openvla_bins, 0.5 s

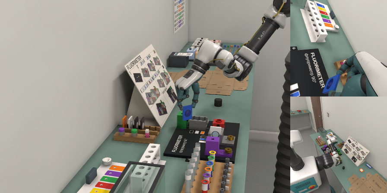R 160 36 1499, 3 94 33, -90 17 -40, 22, tips 15 21 124, 15 71 125, 7 45 63, -10 42 56, -22 41 51. Base. Camera 670, -3 -94 -34

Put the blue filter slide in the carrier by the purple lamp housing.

170 132 111 130 197 153 17 128 128 128 128 128 128 128 128 128 128 128 128 128 128 128 128 128 128
